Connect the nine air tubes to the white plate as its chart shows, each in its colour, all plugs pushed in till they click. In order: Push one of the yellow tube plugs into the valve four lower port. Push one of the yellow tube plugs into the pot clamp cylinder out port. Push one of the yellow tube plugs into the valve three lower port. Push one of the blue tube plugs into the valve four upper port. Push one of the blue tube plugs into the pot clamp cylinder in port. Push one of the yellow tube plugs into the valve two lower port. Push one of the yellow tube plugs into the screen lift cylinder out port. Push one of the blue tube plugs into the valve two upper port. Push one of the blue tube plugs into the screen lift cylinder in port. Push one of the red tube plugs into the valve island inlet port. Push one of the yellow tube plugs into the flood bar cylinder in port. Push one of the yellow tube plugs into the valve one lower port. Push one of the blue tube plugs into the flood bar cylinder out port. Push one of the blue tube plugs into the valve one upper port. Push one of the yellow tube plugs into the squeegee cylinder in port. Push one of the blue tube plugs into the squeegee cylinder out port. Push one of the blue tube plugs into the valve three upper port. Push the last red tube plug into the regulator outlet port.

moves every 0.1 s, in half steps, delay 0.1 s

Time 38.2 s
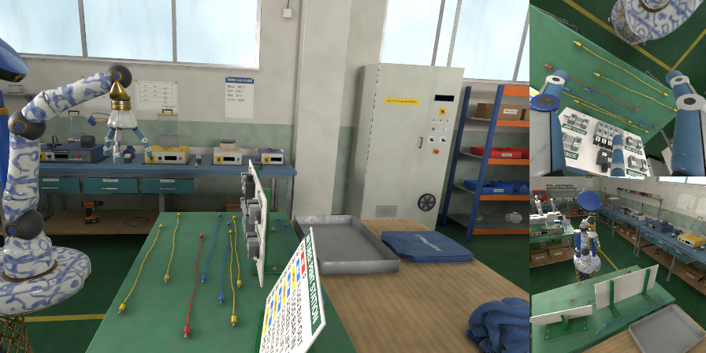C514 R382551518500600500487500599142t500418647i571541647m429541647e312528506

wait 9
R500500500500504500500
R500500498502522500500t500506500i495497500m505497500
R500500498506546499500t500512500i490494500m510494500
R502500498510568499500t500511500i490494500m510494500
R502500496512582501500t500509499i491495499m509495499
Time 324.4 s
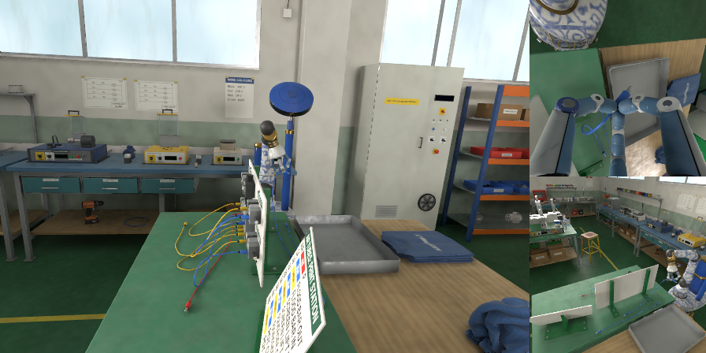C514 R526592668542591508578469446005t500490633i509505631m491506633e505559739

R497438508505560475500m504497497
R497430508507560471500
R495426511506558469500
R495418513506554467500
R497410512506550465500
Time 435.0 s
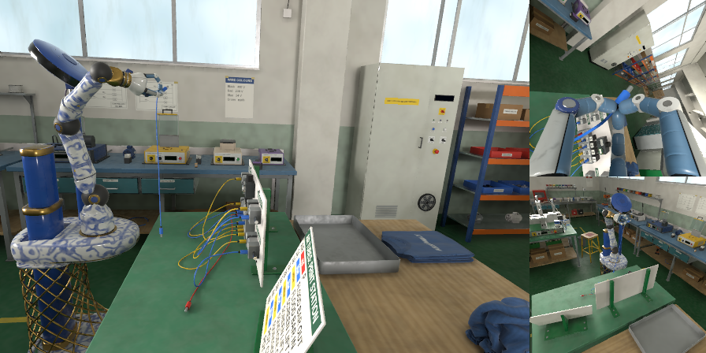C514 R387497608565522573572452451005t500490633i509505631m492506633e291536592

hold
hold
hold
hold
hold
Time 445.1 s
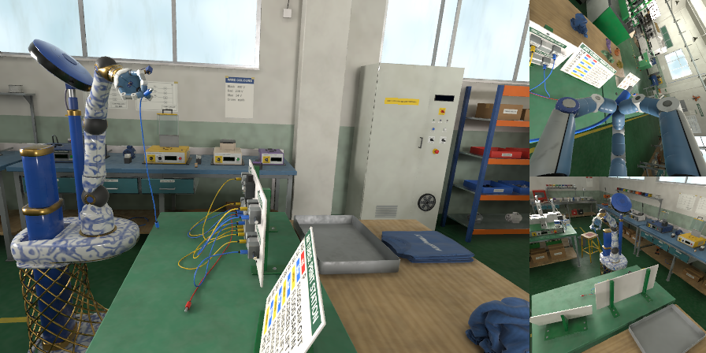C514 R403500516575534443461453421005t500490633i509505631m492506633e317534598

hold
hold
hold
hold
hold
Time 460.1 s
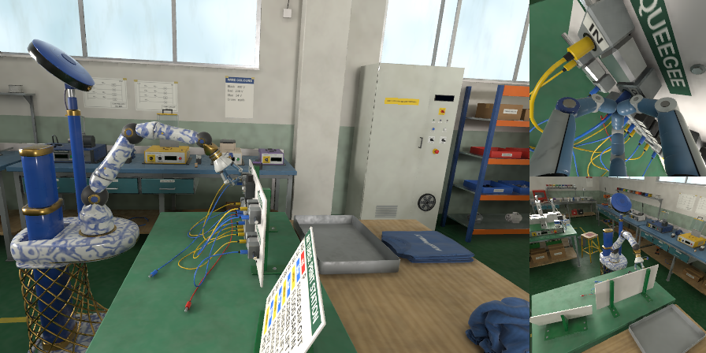C514 R469599618561579502543468415004t500490633i507504630m490506634e349546619

R492500497t500489500i511506503m491505499
R492498499i509506503
R494498501
R496500500i502501500
hold
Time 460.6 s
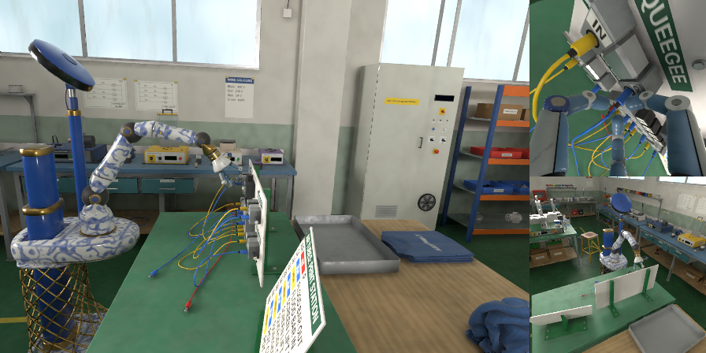C514 R467599617562579502543468415026t500479633i518511633m482511633e347545619

hold
hold
R481478496502506504500
R458460489505516507500
R439470463510532515500
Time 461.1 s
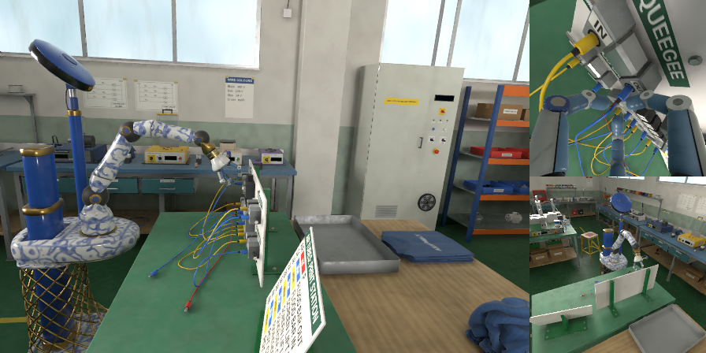C514 R464596617560580501540470414027t500479633i519511632m482511633e346544619

R434498433515548522500
R437526411513556523500
R442546402510556521500
R444556402508554519500
R446560400506556517500
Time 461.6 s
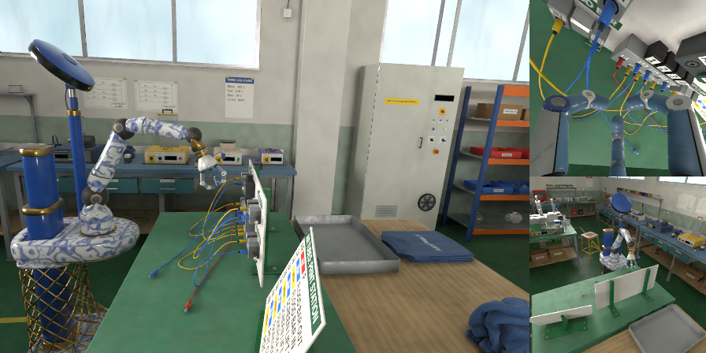C514 R449599599546588488507483402027t500479633i519511632m482511633e340541617

R446558400502556514500
R446558402499554512500
R448558403497554510500
R448558403495556511500
R448558401493556509500
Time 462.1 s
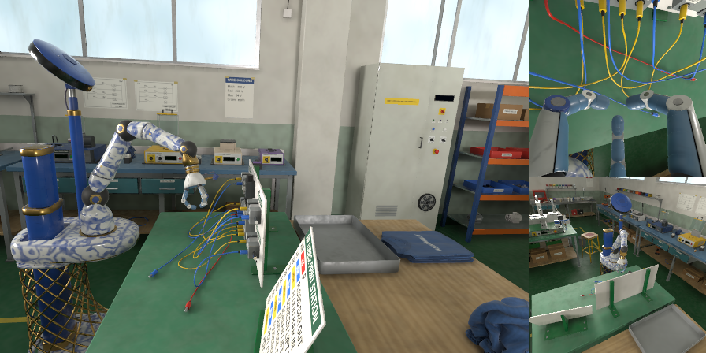C514 R433617569522593471456483412027t500479633i519511632m482511633e343543616

R448558401491554505500
R448558401488554503500e550534514
R446558402486554502500e558542511
R448558403482552500500e559546507
R448560401480552498500
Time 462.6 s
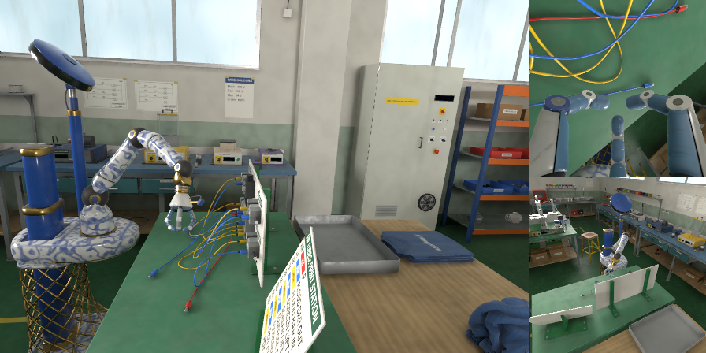C514 R418632543501590457420475446027t500479633i519511632m482511633e356550618

R453562407480550498500
R458562416479544496500
R471556439483530496500
R483550462490518497500
R492536481494508499500
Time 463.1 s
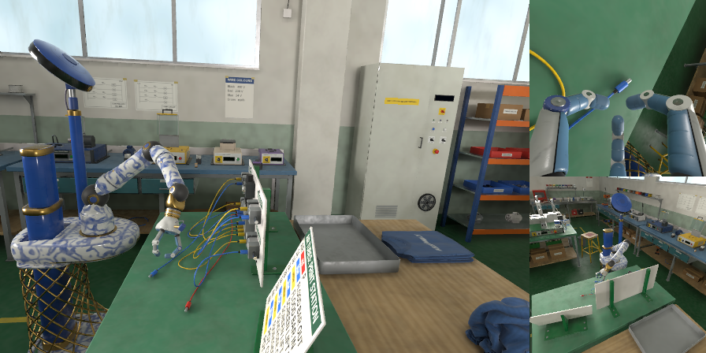C514 R407648521484583447406471484027t500479633i519511632m482511633e372565616

R497520490
R498506498498500500500
hold
hold
R498516486
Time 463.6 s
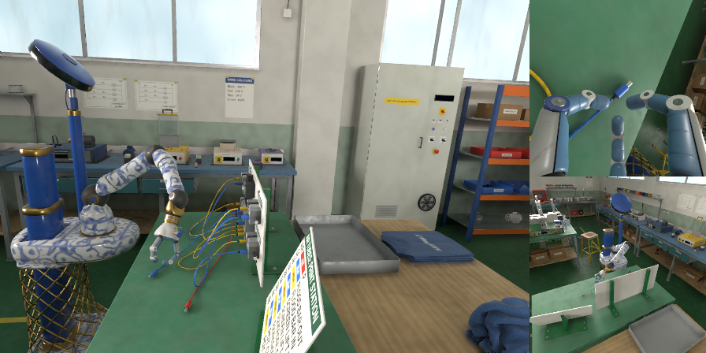C514 R406652519483582445405471487027t500479633i519511632m482511633e375569616

R495532474t500501500
R495536478t500503499i497498499m503498498
R497528490t500501500i499499500m501499500
R498516496t500502499i498499499m503498499
Rt500499501i500500501m499500501
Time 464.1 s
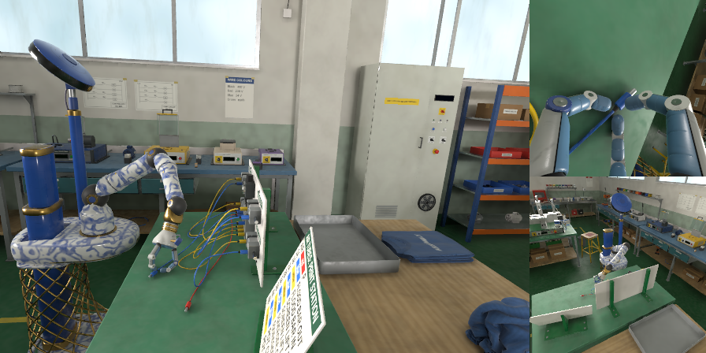C514 R406658516483582445405472487023t500481631i517510632m483510632e378572613

hold
Rt500498502
Rt500501501i498499500m501498501
Rt500504501i495498500m503497501
hold
Rt500505500i495497500m504497500
Rt500504500i500499500m504497500
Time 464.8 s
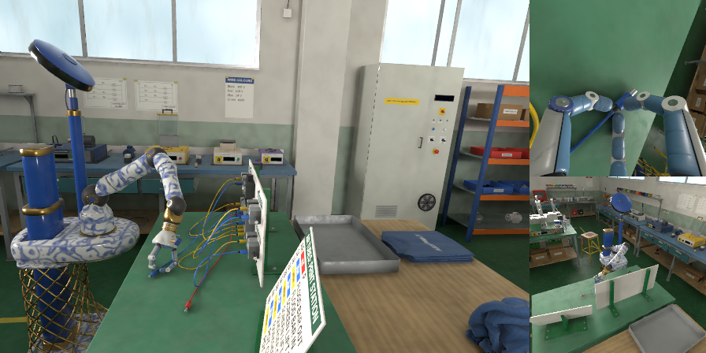C514 R406658516484582446405472487017t500484632i514508633m487509633e377572612

Rt500504500m504497500
Rt500504500m504497500
Rt500504500i500501500m504497500
Rt500499500i499501500m500499499
Rt500502499i495498498m504496497
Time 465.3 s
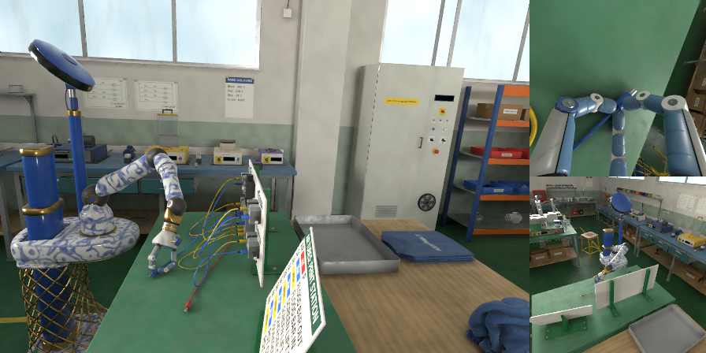C514 R406658516483582445405472487010t500489632i515508632m491507633e378572612

Rt500503498i494497497m505495496
hold
hold
R504488504504494502500
R516468512508486501500
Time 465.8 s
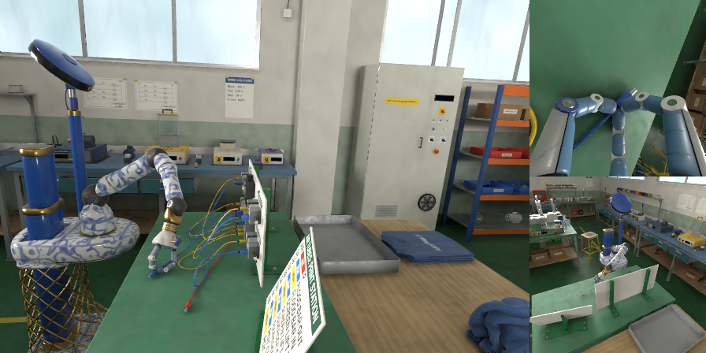C514 R406658516483582445405472487008t500489632i513507631m491507633e378572612

R534454530518472500500i497499499
R552450548528456499500i498499500
R561450553530446497500
R561448555530442495500
R561448555527442493500
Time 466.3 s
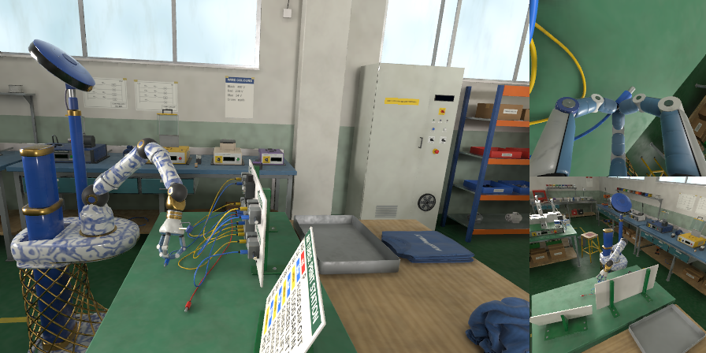C514 R416648525498591458414477454005t500490632i510505630m492506633e367559608

R563448555525442489500
R565448557520440486500
R563448557518440482500
R563450555516440478500
R563450555511440477500
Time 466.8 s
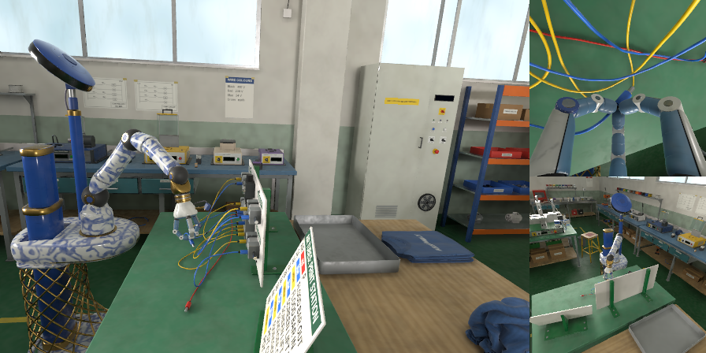C514 R433634541524596483450497414005t500490632i510505630m492506633e356550598

R563450557509440473500
R563452557507442471500m504497497
R565454555504444467500
R567460555500446464500
R568476550498448462500
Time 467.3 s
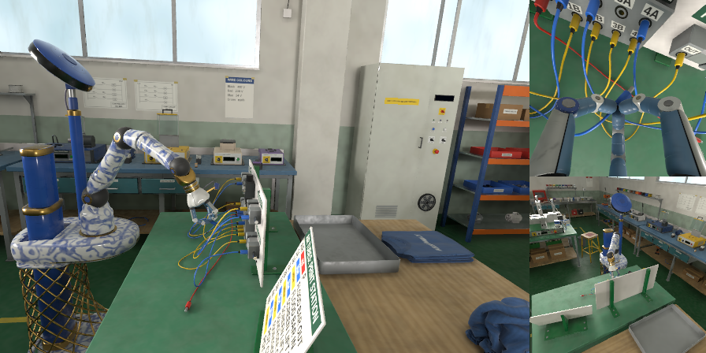C514 R451622556548587508502508400005t500490632i510505630m492506633e352548592

R565498543496452462500
R553520526497464470500
R537532510497478478500
R522526501500490486500
R512516501501494494500
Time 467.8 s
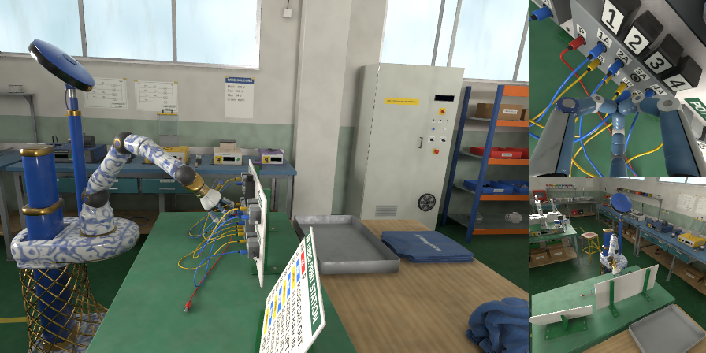C514 R466622566564572526538499408004t500490632i509505630m492506633e356552584

R504508502t500502499i501501501
R502504500500500498500m503497497
hold
R500500500
hold
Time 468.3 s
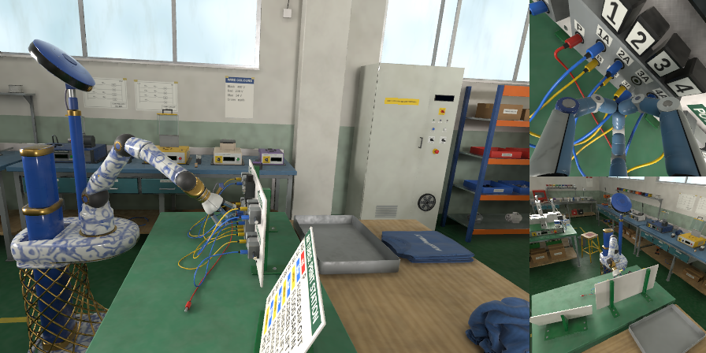C514 R468624566566570528540498409004t500490632i509505630m492506633e357554582

hold
hold
R510494501499494506500
R519492504497490512500
R520500502499494510500
R516506500500498504500
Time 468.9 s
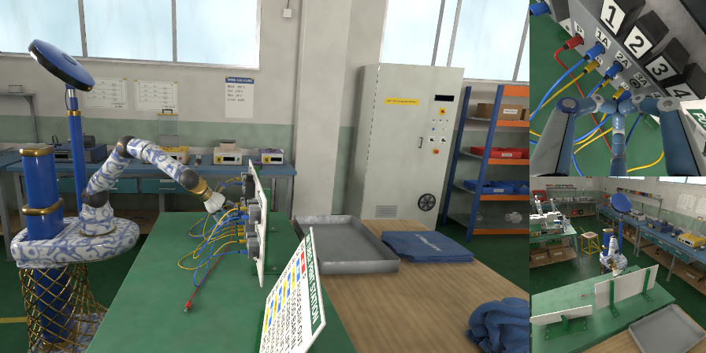C514 R470623566562573530544499410004t500490632i509505630m492506633e360556582

R514504500
R512502503
R508500503
R506500501
Rt500503499
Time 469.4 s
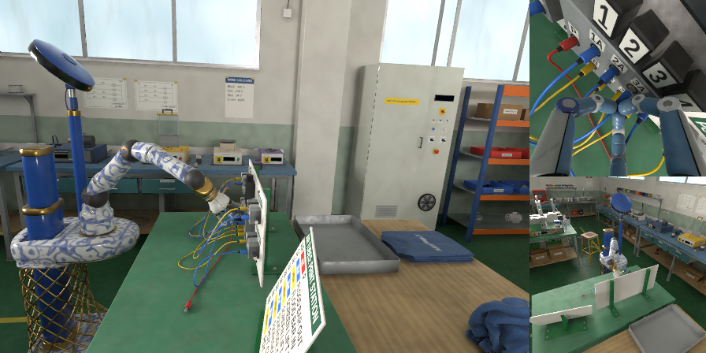C514 R473624567560574530545500411004t500490632i509505629m492506633e363559582

Ri500500501m504496497
hold
hold
R512500503
R521500504
R523502503
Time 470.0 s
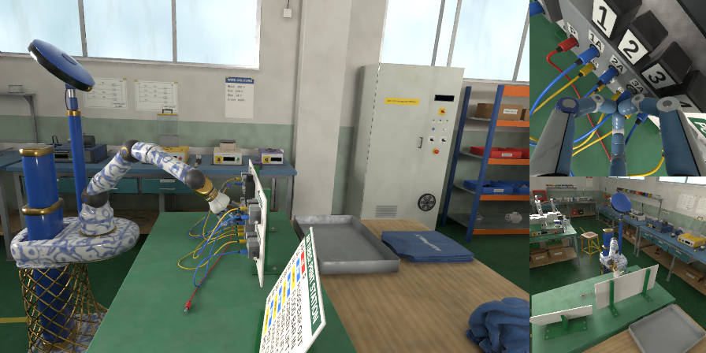C514 R473624567560574530545500411004t500490633i508505630m492506633e364560582

R523504503
R523504505
R517504504
hold
hold
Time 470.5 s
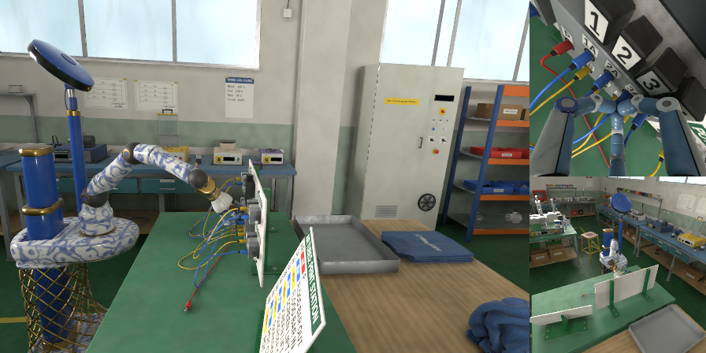C514 R475624567560574530545500411005t500489632i508504629m491505633e366562581

hold
R508504503t500503499i502501501m504498497
R502502502t500498500i505503503m499501499
R498502500t500492500i509505503m493504499
R494502501t500490501i510506503m491505500
R492500499i510506503m491505501
Ri508505502m493504500
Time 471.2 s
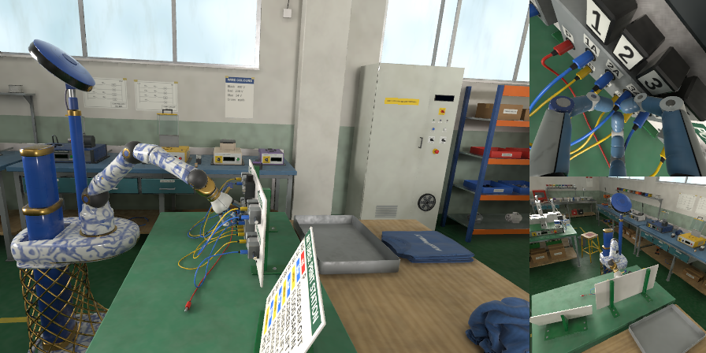C514 R475624567560574530545500411016t500482632i513507631m486508632e364560582

R498500498i507504502m497502500
Ri506503502m500501500
Rm501500500
hold
R496500500500500502500
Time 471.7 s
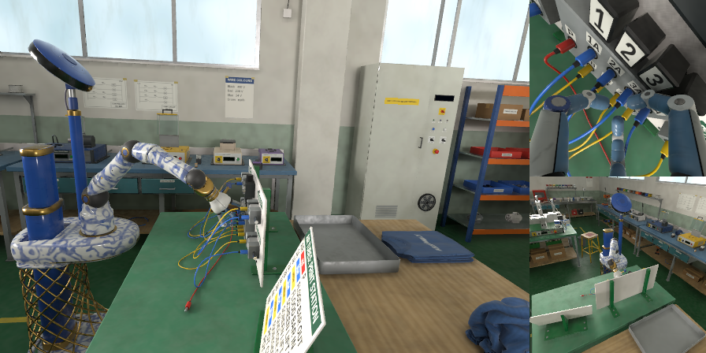C514 R474624567561574530545500411028t500479633i520511632m481511632e364560582

R478490499501504506500i502501502
R451480494499510510500i500500501
R420472491500522516500i497499499
R398470488501532524500i496498499
R386470489501538528500
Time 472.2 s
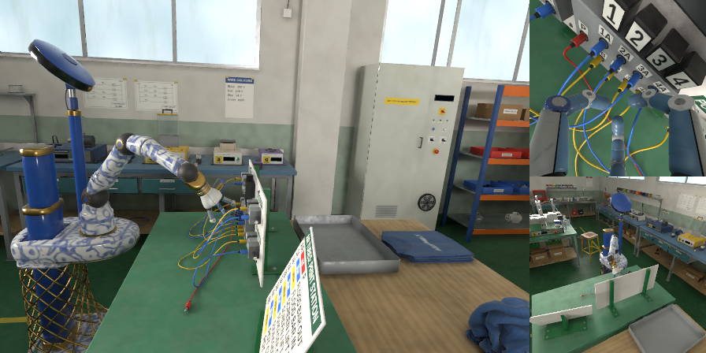C514 R461620565557579524534504406028t500479633i521512633m482511632e357553585

R388472487499538528500
R408476489499532524500
R431482492498524518500
R461492496499514510500
R486498498499506506500
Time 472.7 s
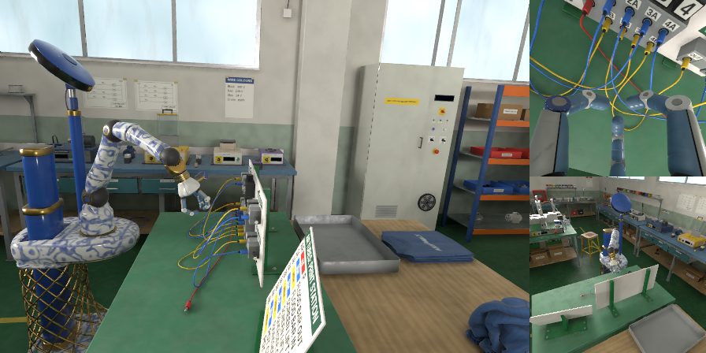C514 R437614562546588509506507400027t500479633i518510633m482511632e340541595

hold
hold
R500498500500500500500 B500499500
B501491500
R500500500 B503478501
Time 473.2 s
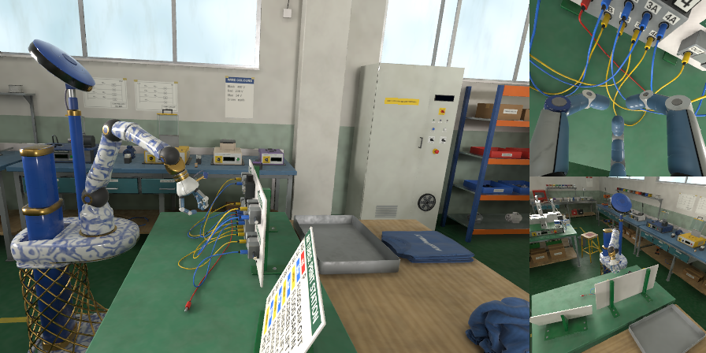C514 R437614562545589507504506400027t500479633i518510633m482511632e339540596

B505465501
B507457501
B507456502
B506459502
B504469501
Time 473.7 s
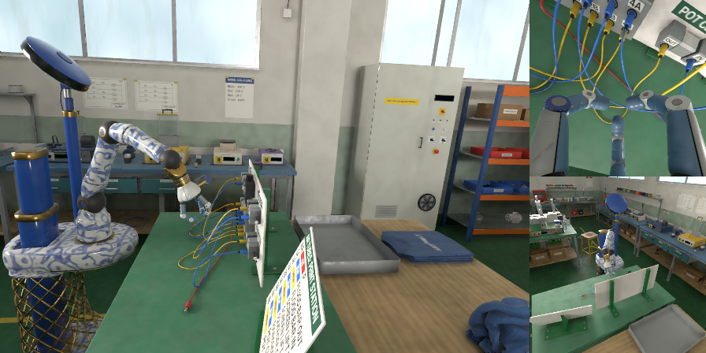C514 R443614543544589508505506400027t500479633i518510633m482511632e344540579

B503483500
hold
hold
hold
hold
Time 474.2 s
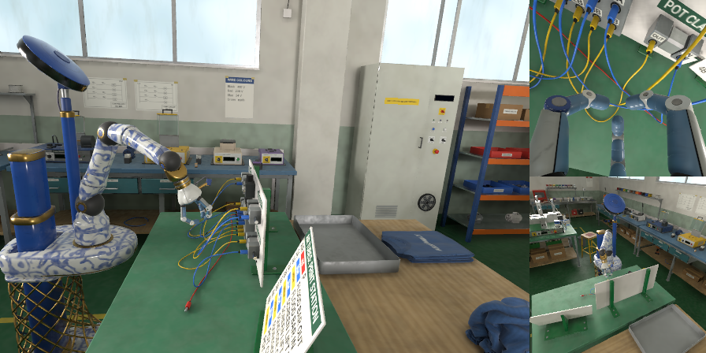C514 R444614537545589508505506400027t500479633i518510633m482511632e347540570

hold
R495508472499514506500
R489518441495528513500
R486528413492542519500
R482532393490552521500
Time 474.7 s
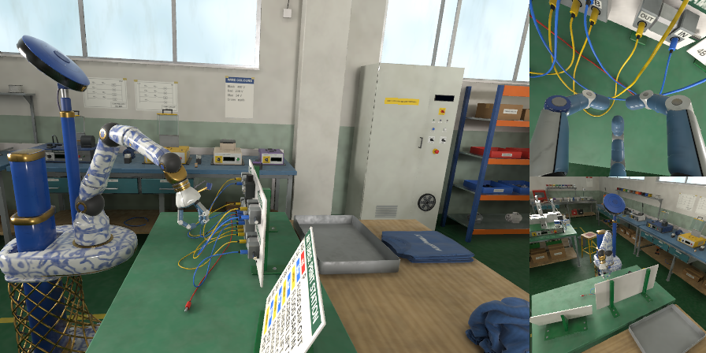C514 R443617528539592501491505401027t500479633i518510633m482511632e349541570

R480536381486558520500
R480538381484560516500
R480540383479562512500
R485544385477560509500
R498552396473560507500
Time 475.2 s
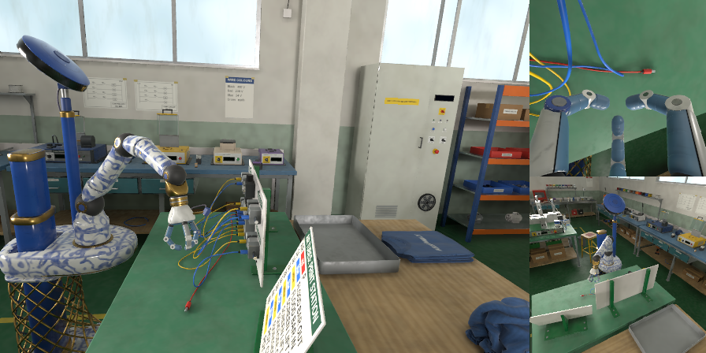C514 R437627497517595473441488420026t500479633i518510633m482511632e364551567

R513562408470558503500
R535574434470552499500
R549580454471544497500
R549568474477532497500
R538552483482522498500
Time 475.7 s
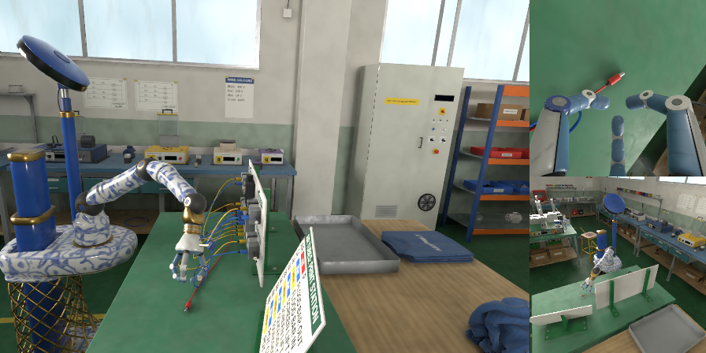C514 R443645477497586449413473460026t500479633i518510633m482511632e385574565

R523534491488514497500
R514520496494508497500
hold
R502502500498500500500
R500500500
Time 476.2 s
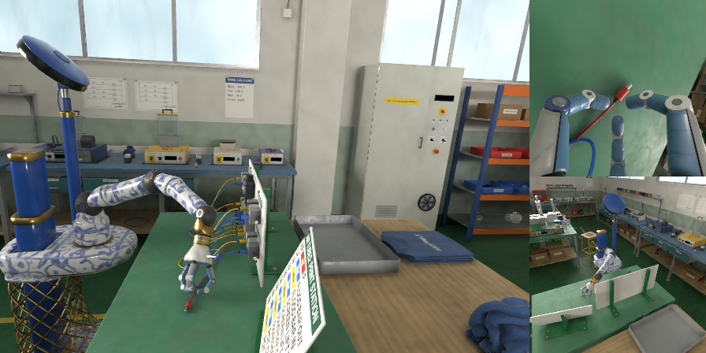C514 R448652475493582443409472471026t500479633i518510633m482511632e391587563

hold
hold
hold
R495516489500490500500
R488532481500482500500i499500499
R488534483500486500500t500502499i496498498m503498499
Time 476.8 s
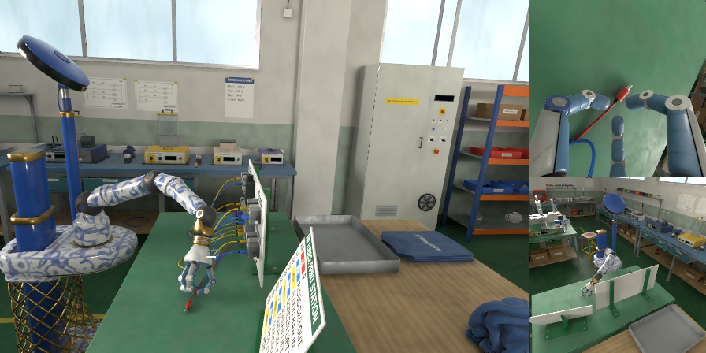C514 R447653475494582443410471468026t500479633i518510633m482511632e391586564

R495526493500492500500t500501500i499500500m501499501
R498514496t500502499i497498499m502498499
R498508498t500500501i501501501m500500501
Rt500499501
hold
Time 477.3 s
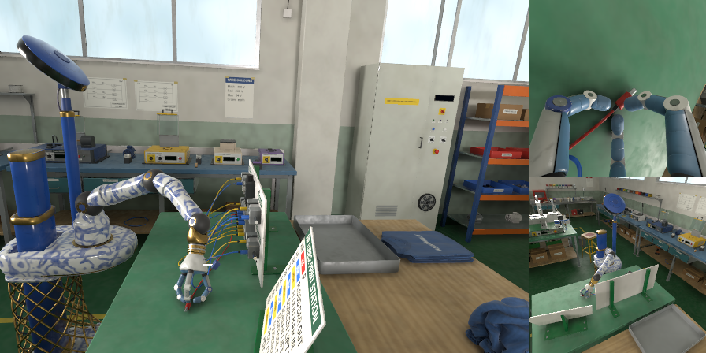C514 R446658472499582443412472462022t500481632i516509632m483510632e391585564

Rt500502500i498498500m502499500
Rt500505500i496497500m504497500
hold
Rt500504501i496498500m504497500
Rt500504501i496498500m504497500
Ri499500500m504497500
